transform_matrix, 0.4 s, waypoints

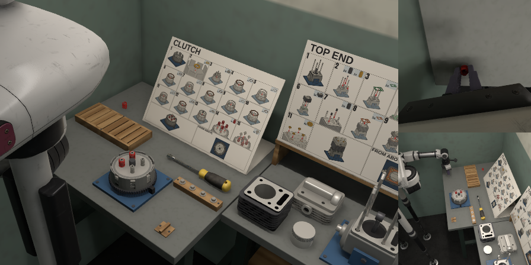R 543 306 822, 0 0 -100, 7 -100 0, 18. Base. Camera -182 -522 1643, 74 33 -59, 45 -89 6
matrix: 0.998 0.066 0.005 0.543 0.066 -0.998 -0.002 0.306 0.005 0.003 -1.000 0.822; gripper: 0.018
base: 0.000 0.000 0.000

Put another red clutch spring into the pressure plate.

matrix: 0.998 0.066 0.005 0.543 0.066 -0.998 -0.002 0.305 0.004 0.002 -1.000 0.828; gripper: 0.000
